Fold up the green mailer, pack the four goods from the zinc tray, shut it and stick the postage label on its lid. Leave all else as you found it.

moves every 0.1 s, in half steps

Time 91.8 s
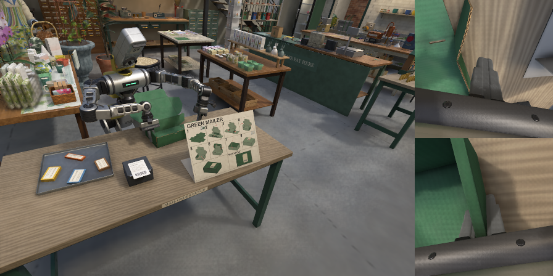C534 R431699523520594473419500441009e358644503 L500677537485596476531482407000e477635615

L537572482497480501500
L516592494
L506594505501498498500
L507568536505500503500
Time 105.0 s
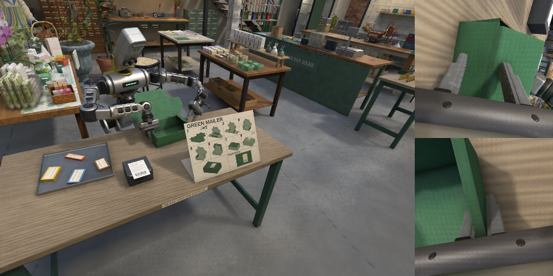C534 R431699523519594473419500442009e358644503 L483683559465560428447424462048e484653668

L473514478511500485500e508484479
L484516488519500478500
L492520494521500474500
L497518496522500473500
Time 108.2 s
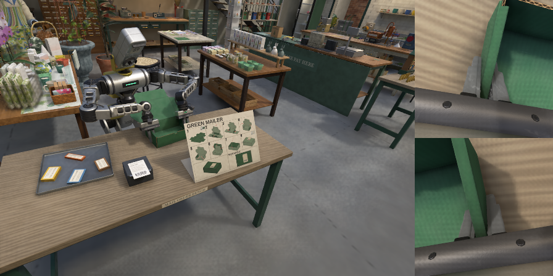C534 R431699523520594472419500442009e358644503 L482696558523592469419500441010e486644645

R503532495 L500546500e499510497
R502536496 L500548500
R502542496 L501552498500500500500
L501550498
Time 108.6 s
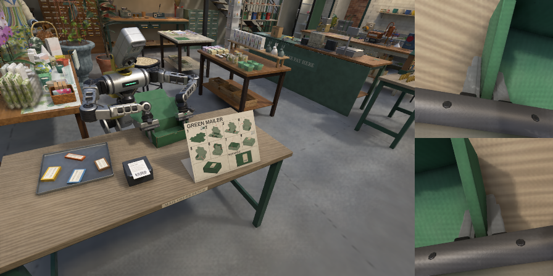C534 R431699523520594472419500442010e358645503 L481699558521593472419500441010e486644644

hold
hold
hold
R502540496491498496509
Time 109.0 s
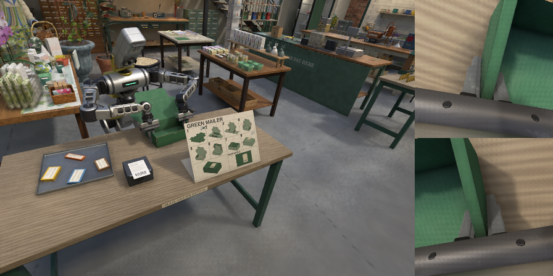C534 R431700523520594473419500442010e358645503 L481700559520594473419500441010e486644643

hold
hold
hold
hold
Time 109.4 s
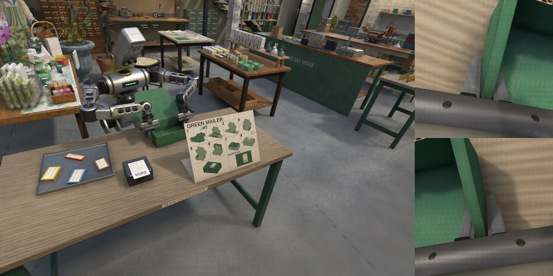C534 R431700523519594473419500442010e358645503 L481700559520594473419500441010e486644643

hold
R503538495489500495530 L504542495493500492530
R501538494488500497500 L506540496495500491500
R499538493485500500500 L508540497497500488500
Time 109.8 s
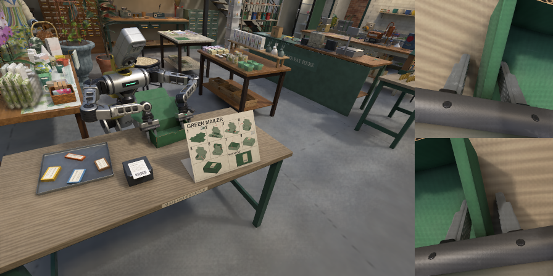C534 R431700523518595473419499442040e358645503 L481700559520594474419501441040e486644643

R498536490483500503500 L510538498499500484500
R496536489482498505500 L512538499500500482500
R498530490483500503500 L512534499499500484500
R503510495491500491500 L504512495492498494500
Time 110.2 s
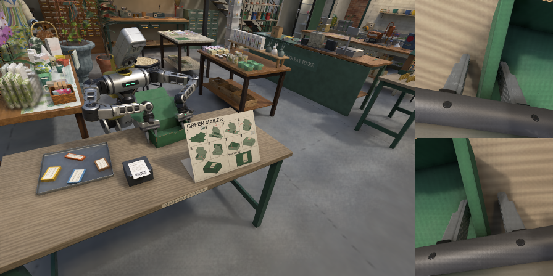C534 R430700522513594469420492441040e361644504 L482700559525594477419508442040e486643641

R509480500498502481500 L500484491485498504500
R509444500498502481500 L500448491485498504500
R506412501497500488500 L501414494489498499500
R501406498 L503402499
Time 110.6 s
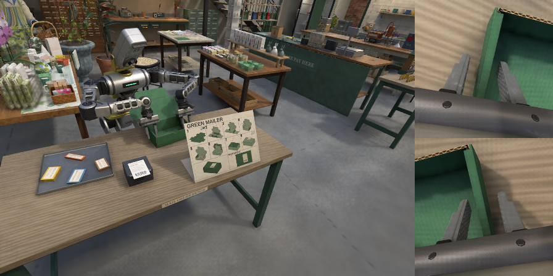C534 R432689523521593470419499442040e358640503 L482689558522593471419501441040e487640644

R498414495500500500500 L512408503500500500500
R493436488504500502500 L538424509503500504500
R487458481505500503500e480476495 L562438514505500504500
R481472474506500505500e476478495 L577446519506500505500
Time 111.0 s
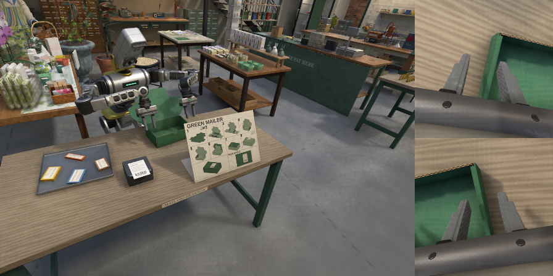C534 R430674520520594472419500441040e355633503 L489672560521594472419500441040e486633646

R482476476506500505500e480486495 L573450519506500505500e497474501
R489486486 L545470512
R495496496502500501500 L516490503
hold
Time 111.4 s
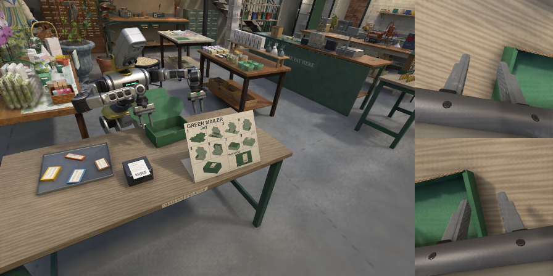C534 R427670517518595474419500441040e352631502 L499665562518595475419500441040e486630646

hold
L498502499
hold
R499502502
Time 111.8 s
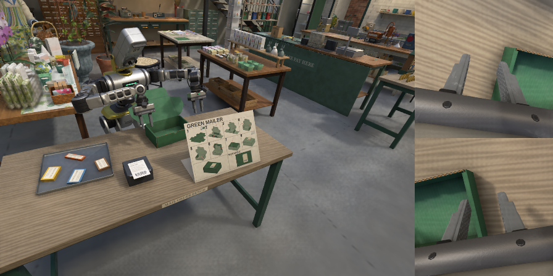C534 R427670517518595475419500441040e352631502 L499665562518595475419500441040e486630646

L497500501
R499500502
hold
L500502500
hold
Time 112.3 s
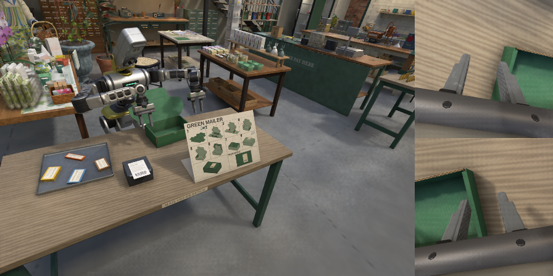C534 R427670517518595475419500441040e352631502 L499665562518595475419500441040e486630646

R477502483502504501540
R435506454504508502500
R403508433505512503500
R395506427505514503500
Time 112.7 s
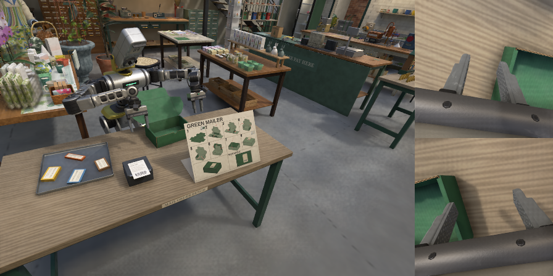C534 R415671509516596476416500446080e339633500 L499665562518595475419500441040e486630646

R395506427507514503500
R395508427507514503500
R395508427505514503500
R396506429505512503500
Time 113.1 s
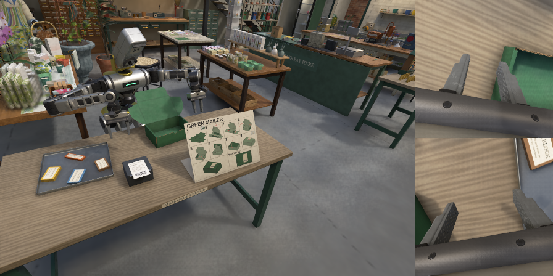C534 R392673493512597479411501455080e316636501 L499665562518595475419500441040e486630646

R397506428507512503500
R397506428506514505500
R397506428505514504500
R397506428505514503500
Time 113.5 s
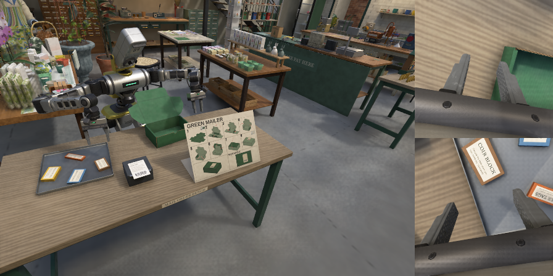C534 R370674477508598483407501464080e299638507 L499665562518595475419500441040e486630646

R397508428505514503500
R399508428505514503500
R402512432505514504500
R406522436505512504500
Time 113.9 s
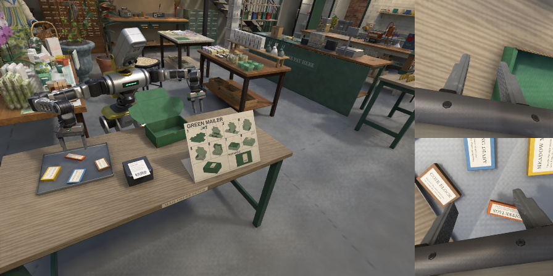C534 R348676462505599487404501474080e290638513 L499665562518595475419500441040e486630646

R413534440505510503500
R419544442504510502500
R423550447503510504500
R425552447503510504500
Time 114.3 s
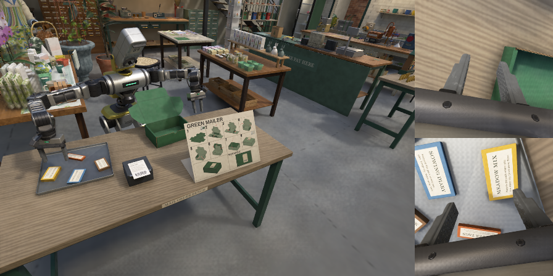C534 R330685450502600491402500481080e288639514 L499665562518595475419500441040e486630646

R442540459502508501500
R472520480
hold
hold
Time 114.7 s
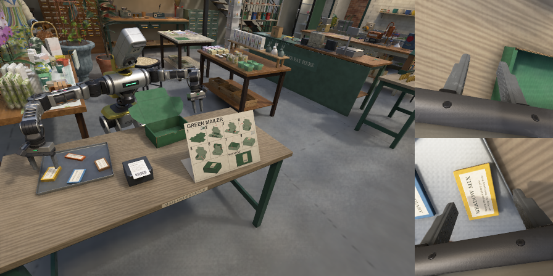C534 R322690445502600492401500484080e289640514 L499665562518595475419500441040e486630646

hold
hold
hold
R500498500
hold
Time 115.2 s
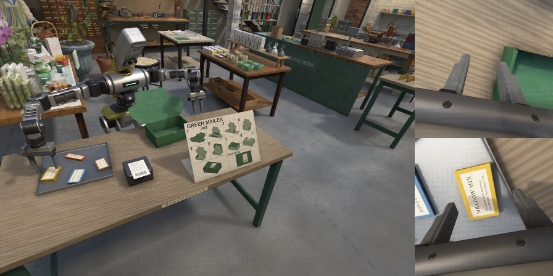C534 R322690445502600491401500484080e289640514 L499665562518595475419500441040e486630646

hold
hold
R509526500
R515550500
R513552501
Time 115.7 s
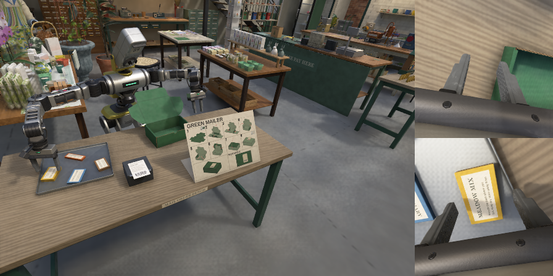C534 R324695445501600491401500484080e289641513 L499665562518595475419500441040e486630646

R504538502
R500520500
hold
hold
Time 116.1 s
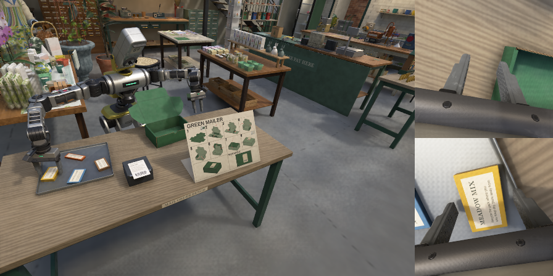C534 R324698445500600491401499484080e290641513 L499665563518595475419500441040e486630646

hold
R500514500502500496460
R500514500502500496460
R500512500502500496460
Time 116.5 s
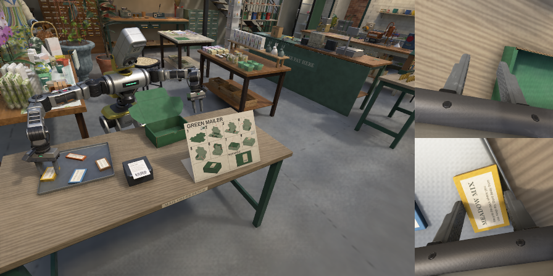C534 R324698444500600490401498485056e290641513 L499665563518595474419500441040e486630646

R505514503504500497460
R504508502504500497490
R507478503502500496490
R515444509502498496490
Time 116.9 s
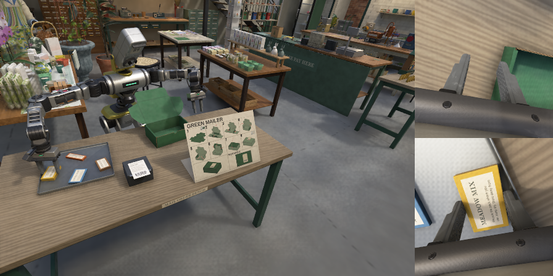C534 R325695445501600491401500485055e290641513 L499665562518595475419500441040e486630646

R537428529501496498500
R563434549500494500500
R582444565500492500500
R592448572502490501500
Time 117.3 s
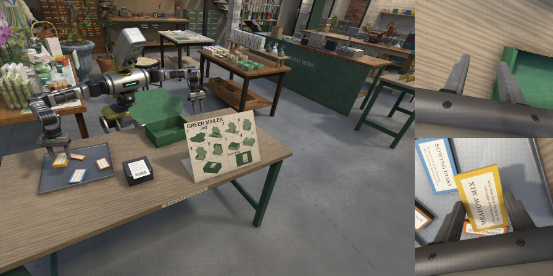C534 R339682456502600491402500480055e289640513 L499665562518595475419500441040e486630646

R597452576502490501500
R599454577500490500500
R600464578500490500500
R602474579502490501500e550492473 Le500500500
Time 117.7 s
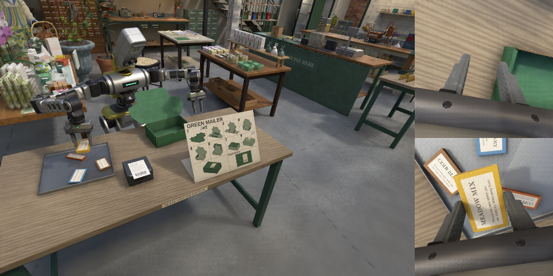C534 R360673473502600491404499472055e296639509 L499665562518595475419500441040e486630646

R602486579503490499500e557490472
R604496580501490498500
R603502581500490500500
R603502581500490500500
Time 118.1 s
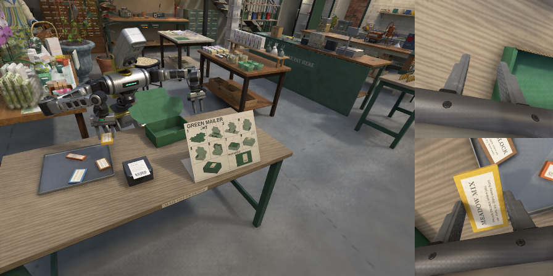C534 R383672490502600491406499465055e310638503 L499665562518595475419500441040e486630646

R603500581501490498500
R604500580501490498500
R604500580503490499500e607484493
R604500580502490501500e607468502
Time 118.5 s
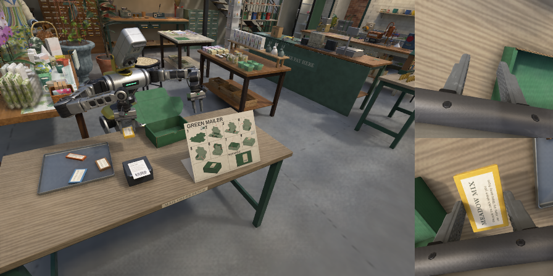C534 R405672507503600493409500459055e332637499 L499665562519595475419500441040e486630646

R603500581500490500500e606472510
R603500581499488497500
R604500580499488497500
R604500580500490500500
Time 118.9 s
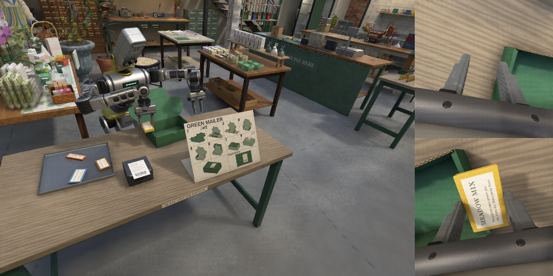C534 R428672525504600492413499451055e357632503 L499665562519595475419500441040e486630646

R603502581500490500500
R603500581501490498500
R604500580501490498500
R601504576499490497500
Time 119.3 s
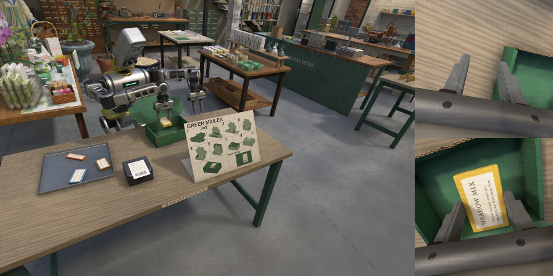C534 R450672542504600493416499445055e380631516 L499665562518595475419500441040e486630646

R585518564499492497500
R562536547499494497500
R533564524501496498500
R513586506
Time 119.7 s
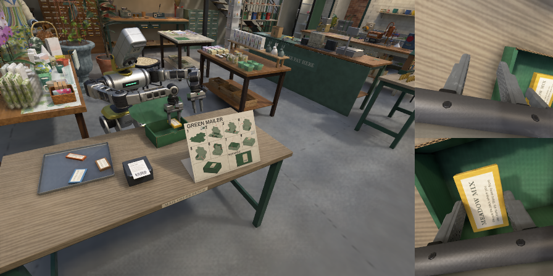C534 R462683551505600493419500442055e392634528 L499665562518595475419500441040e486630646

R501592498
R499586497
R498564499
R499540497
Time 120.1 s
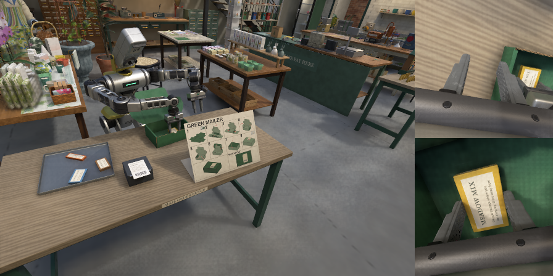C534 R461699551505600493419500442055e392643528 L499665562518595475419500441040e486630646

R500518500
hold
L503502499502500501500
hold
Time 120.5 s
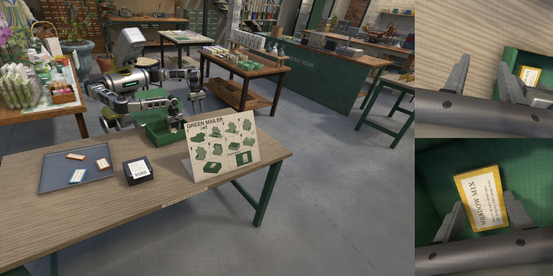C534 R461699551505600493419500442055e392643528 L499665563518595475419500441040e486630646

hold
R500514500500500500513
hold
hold
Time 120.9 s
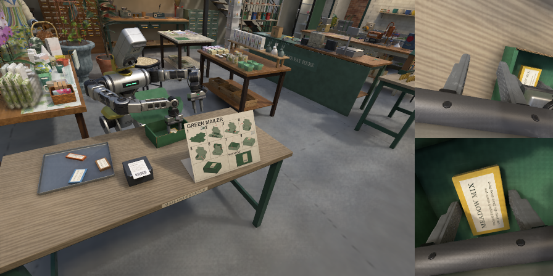C534 R462701551505600493419500441068e392644528 L499665562518595475419500441040e486630646

hold
R498490499
R501452498
R501408498
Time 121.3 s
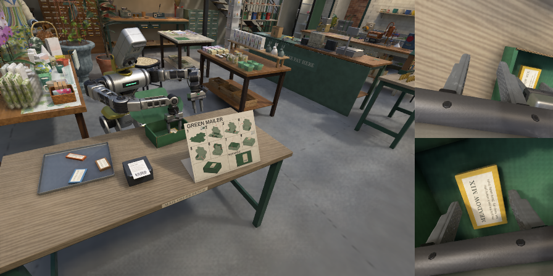C534 R462694551505600493419500442068e392642528 L499665562518595475419500441040e486630646

R500386500
R495392496
R472424471
R443458442
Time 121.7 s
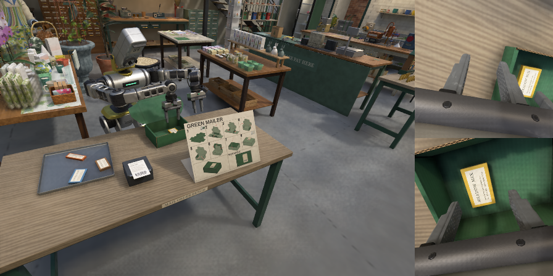C534 R457674547505600493419500442068e390631526 L499665563518595475419500441040e486630646

R419484418
R409498407500498500500 L498500499
R405504405
R404506404
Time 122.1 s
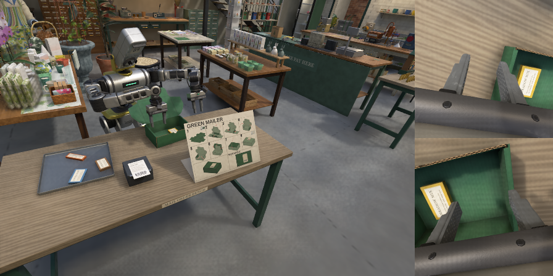C534 R438673527506600493419500441068e371632509 L499665562518595475419500441040e486630646

R404506404
R404506402501498503500
R404504402
R404504404
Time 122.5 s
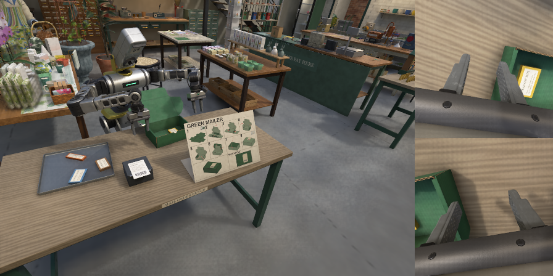C534 R417674506505600493420500440068e347634500 L499665562518595475419500441040e486630646

R405504405
R406506403500498500500
R409512407
R413522413
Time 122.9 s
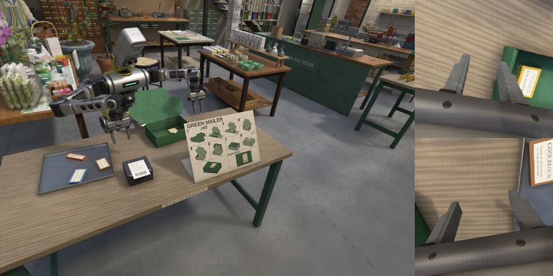C534 R397676486506600494421501439068e326637499 L499665562518595475419500441040e486630646

R421536419
R426548426
R431556430
R437554435499498502500
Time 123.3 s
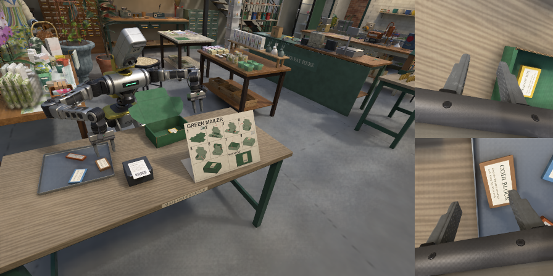C534 R381687470505600494421500439068e313640502 L499665562518595475419500441040e486630646

R461534460
R486512487
hold
hold
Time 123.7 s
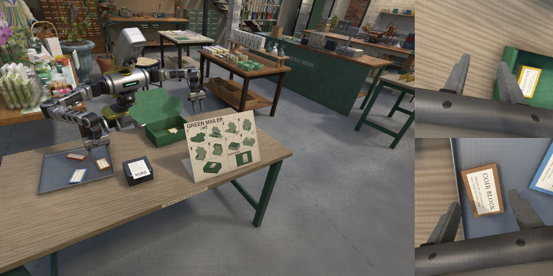C534 R378690467505600493421500438068e311642502 L499665562518595475419500441040e486630646

R501526498500500500511
R499550497
R498552499
R500536500
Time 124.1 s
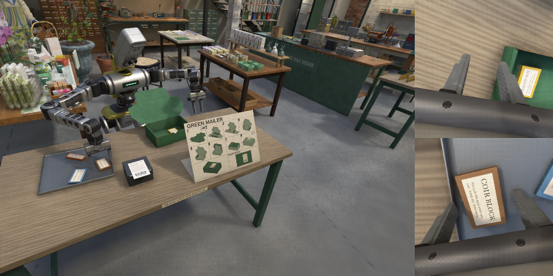C534 R377698466505600494421500438079e311644503 L499665562518595475419500441040e486630646

R502520501
R500518500
R500518500499500502500
hold
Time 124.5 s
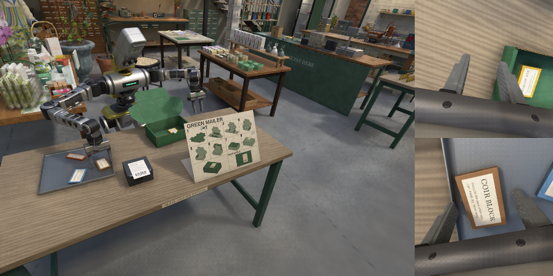C534 R377698466507600494421502438079e310644503 L499665563518595475419500441040e486630646

hold
R500516500498500504460
R500516500497500505460
R495516497497502505460
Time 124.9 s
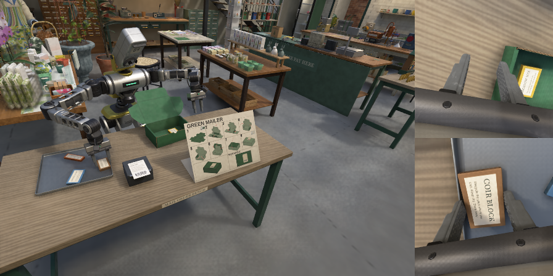C534 R378698467507600494421502438055e310644503 L499665563518595475419500441040e486630646

R495516497497500505490
R495510497497498505490
R498480499499498506490
R504444506e506474496
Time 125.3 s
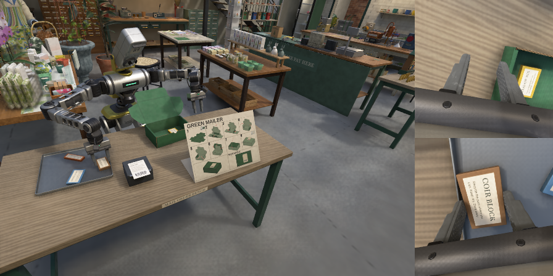C534 R378695466505600494421500439054e310644503 L499665562518595475419500441040e486630646

R528420529e516470494
R550416554
R564424570500502500500
R572430578
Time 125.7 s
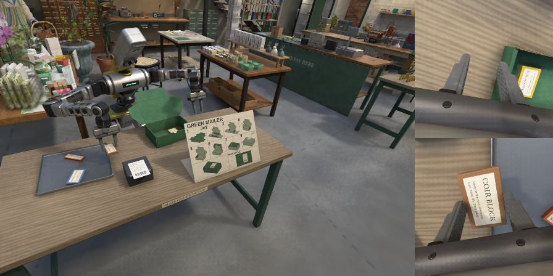C534 R389678478505600493421500439054e316638501 L499665562518595475419500441040e486630646

R578448583
R583468587
R585486593500502500500
R588496596
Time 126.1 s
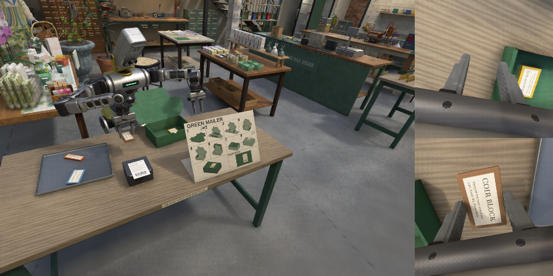C534 R407672498505600492420499440054e332635499 L499665562518595475419500441040e486630646

R589502597e590486507
R588502594503502499500e597486514
R588500594
R588500596
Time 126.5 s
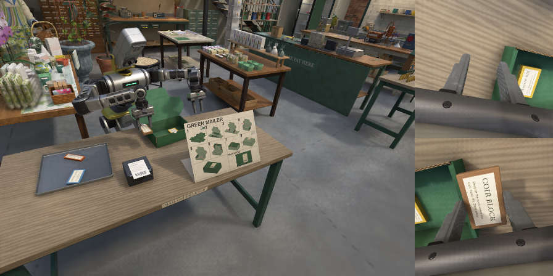C534 R426672518505600493420500441054e353633502 L499665562518595475419500441040e486630646

R588500596498502499500
R587504593
R572520578
R553540556
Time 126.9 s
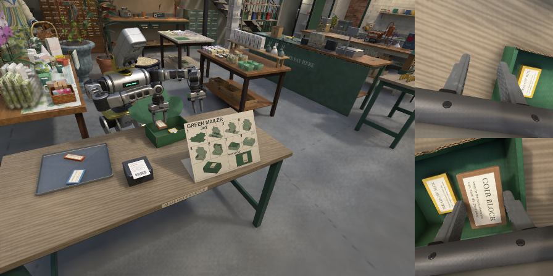C534 R443675537504600492419499441054e374632512 L499665562518595475419500441040e486630646

R528566529
R509586509
R498592499
R496586498
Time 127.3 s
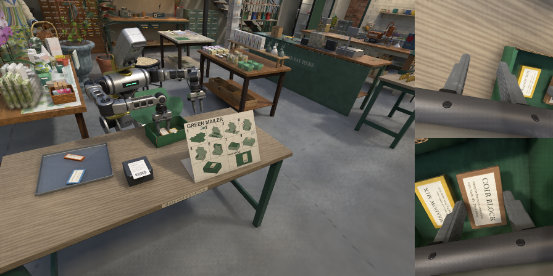C534 R445693539505600493419500441054e377640513 L499665562518595475419500441040e486630646

R498564499
R500540500
R500518500
hold
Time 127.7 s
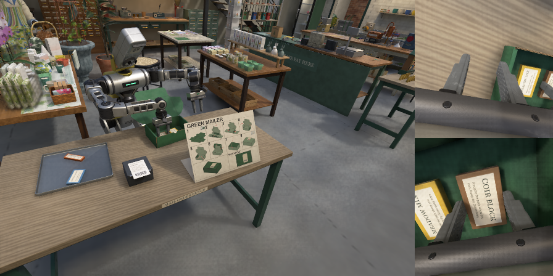C534 R445698539506600492419500442054e377644513 L499665563518595475419500441040e486630646

R499516502501500503500
hold
R499516502501500503513
hold
